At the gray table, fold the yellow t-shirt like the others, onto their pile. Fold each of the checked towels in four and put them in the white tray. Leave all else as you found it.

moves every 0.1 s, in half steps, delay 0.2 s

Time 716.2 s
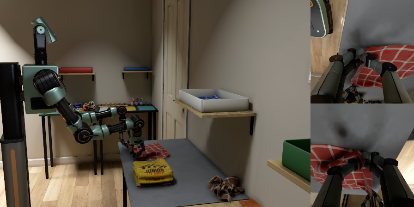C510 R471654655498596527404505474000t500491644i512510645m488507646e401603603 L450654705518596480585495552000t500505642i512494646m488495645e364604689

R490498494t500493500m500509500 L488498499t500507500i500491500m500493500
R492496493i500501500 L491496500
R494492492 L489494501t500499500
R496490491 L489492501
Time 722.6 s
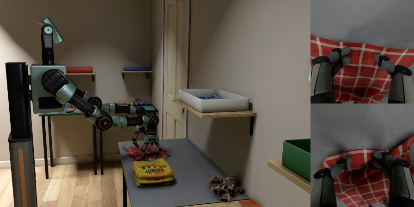C510 R493656659499600505400500491045t500469646i512531647m488531647e425588615 L474657717503600495587500550050t500534646i512467647m488467647e396581701

hold
L495496498
hold
hold
hold
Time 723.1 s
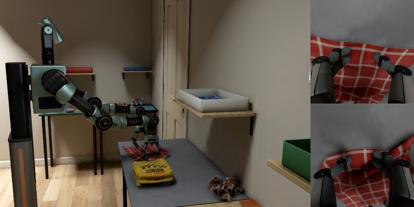C510 R493656659499600505400500490045t500469646i512531647m488531647e425588615 L473656717503600495587500550050t500534646i512467647m488467647e396581700

R497498499
R497502499 L497502499
R497504499 L497504499
R497504499 L497506499
L496506497
R497502499 L495508498
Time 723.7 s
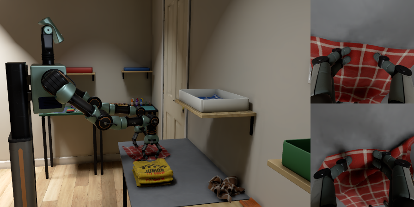C510 R493657659499600505400500490045t500469646i512530647m488531647e425588615 L473657717503600495587500550050t500534646i512467647m488467647e396581700

hold
Ri500501500 L497508499
hold
hold
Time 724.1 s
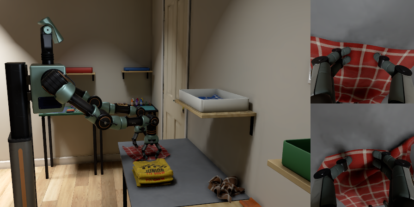C510 R493657659499600505400500490045t500469646i512530647m488531647e426588615 L473658717503600495587500550050t500534646i512467646m488467647e397580701

R499502498i500501500
Li500500502
R499504498i500501500
hold
R497506499
Rt500499500
Ri500501501
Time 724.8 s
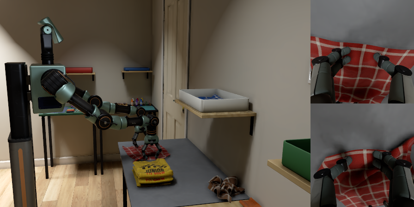C510 R493657659499600505400500490045t500469645i512531646m488531647e426588615 L473657717502600495587500550050t500534646i512467647m488467647e397579701

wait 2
Rt500504500i500496501m500494500 Lt500495500i500505500m500505500
hold
Rt500505500m500494499 Lt500495500m500505500
Rt500505500i500496500m500494499 L497506499t500495500i500505500m500505500
R500504500t500505500i500495500m500495500 Lt500495500m500505500
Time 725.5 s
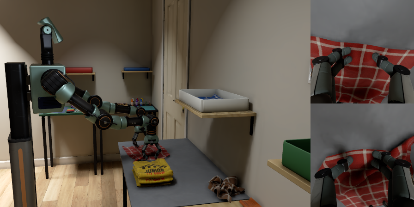C510 R493657659499600505400500490039t500472645i512529646m488526647e426588615 L473657717502600495587500550043t500530646i512468646m488470647e397579701

Rt500505500m500496500 L497508499t500495500m500505500
Rt500504500i500496500m500496500 Lt500495500i500504501m500505500
Rt500504500i500496500m500495500 Lt500495500m500505500
Rt500504500i500496500 Lt500495500i500504501m500505500
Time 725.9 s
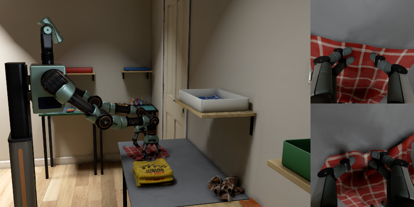C510 R493657659499600505400500490029t500477645i512525646m488521646e426587615 L474658717503600495587500550034t500525646i512470646m488476647e397579701

R497506499t500504500m500496500 Lt500495500i500504501m500505500
Rt500504500i500496500m500495500 Lt500495500i500500501m500505500
Rt500504500i500497501m500495500 L497506499t500495500i500499500m500505500
Rt500504500i500497501m500495500 Lt500495500m500505500
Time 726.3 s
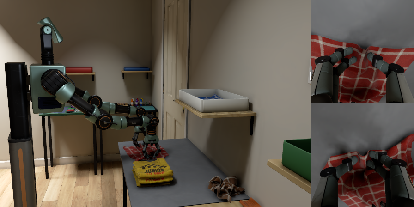C510 R493657660500600505400500490020t500482645i512522646m488516646e426588615 L473657717502600495587500550024t500519646i512472646m488482647e397579701

Rt500504501i500497501m500495500 Lt500495500m500505500
Rt500504500i500496500m500495500 Lt500495500m500506500
Rt500504500i500496500m500495500 L495508498t500495500i500499501m500506500
R496504497t500505500i500496500m500495500 Lt500495500m500506500
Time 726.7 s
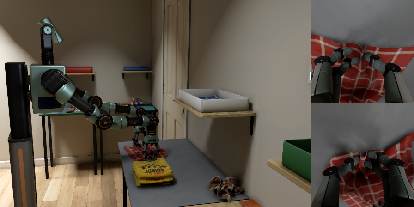C510 R493657660500600505400500490011t500486645i512518646m488510647e426588615 L474658717503600495587500550016t500513646i512472646m488487647e397579701

R496504497i500496500m500494499 Lt500495500m500506500
R496506497t500504500m500494499 Lt500495500m500507499
Rt500505500i500496500m500493499 L496508500t500495500m500502499
Rt500499500 Lt500498500i500500501m500503499
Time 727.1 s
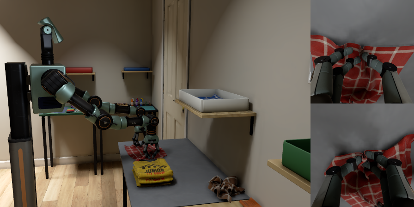C510 R493657660500600505400500490002t500491645i512514646m488506647e426588615 L474657717503600495587500550008t500507646i512472646m488492648e397580701

Rt500499500i500496501m500497499 Lt500490495i500507499m500511496
Ri500496500 L495506498t500482489i500515496m500518492
Ri500495500 Lt500476484i500519494m500523488
Ri500495500 L496506500
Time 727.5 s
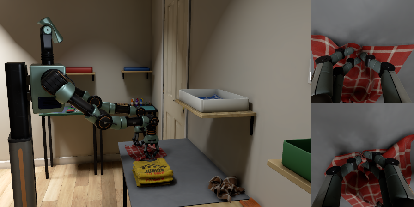C510 R493657659500600506400500490000t500490646i512510646m488505648e426588615 L474657717503600495587500550002t500504645i512476646m488493647e397580701

L496508500t500479487i500508498m500523489
R497504499i500495500 Lt500479487
Ri500495500
R499506498i500499500m500497499 Li500507498
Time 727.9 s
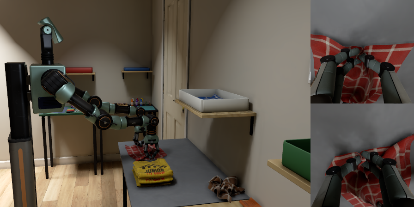C510 R493657659500600505400500490000t500490646i512506647m488505648e426588615 L474658716503600495587500550000t500501644i512486643m488493647e397580701

Rt500511495i500493496m500490495
Rt500520490i500486493m500483492
Rt500526485i500481490m500478488
Rt500524486
hold
